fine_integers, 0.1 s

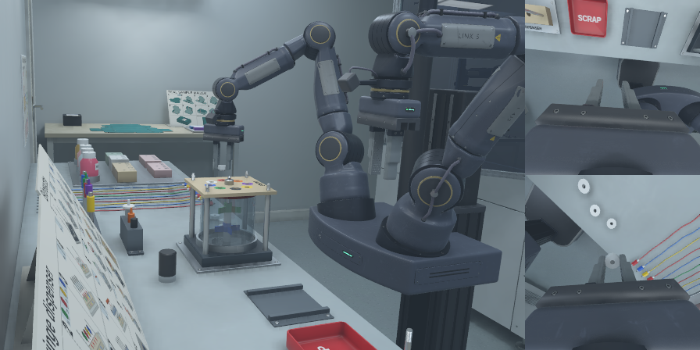R 349 -383 157, 0 0 -100, 78 -62 0, 25. L 309 340 280, 0 0 -100, 0 -100 0, 34. Base. Camera 838 1057 432, -39 -90 -19, -92 39 5
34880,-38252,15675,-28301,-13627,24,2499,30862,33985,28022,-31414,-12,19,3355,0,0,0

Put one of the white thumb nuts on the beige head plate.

35150,-36155,18588,-25751,-17995,32,10,30870,33974,28025,-31419,-19,-6,3355,15,0,0
